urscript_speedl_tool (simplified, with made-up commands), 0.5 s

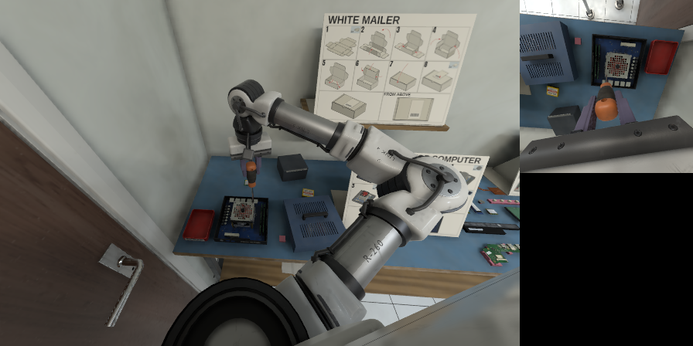R -27 377 387, 1 100 1, -97 1 -25, 31. Base. Head -16 45. Camera 622, 0 71 71, 100 0 0

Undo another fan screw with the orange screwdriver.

speedl(in_tool([0.001, -0.001, 0.000, 0.00, 0.00, -0.62]), a=5)
rq_move(205)
set_base([0.000, 0.000, 0.000])
set_head([0.00, 0.00])
